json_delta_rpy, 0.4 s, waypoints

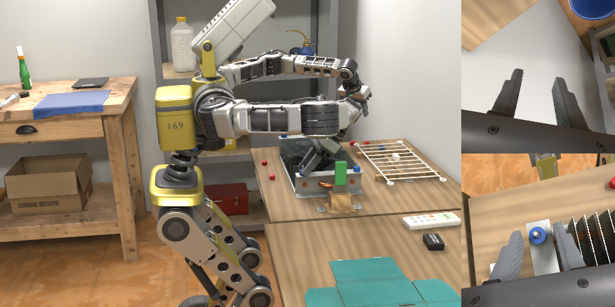R 297 -172 86, -60 2 -80, 4 100 0, 37. L 626 293 102, 37 30 -88, -63 78 0, 37. Base. Camera -20 -1480 654, 7 93 -36, 99 -10 -5

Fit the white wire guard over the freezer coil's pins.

{"right": {"position": {"x": 5.1, "y": 1.9, "z": 21.0}, "rotation": {"roll": 0.1, "pitch": -0.1, "yaw": -0.1}}, "left": {"position": {"x": 0.0, "y": 0.1, "z": -0.1}}, "base": {"forward": -0.1, "left": 0.0, "turn_left": 0.0}}
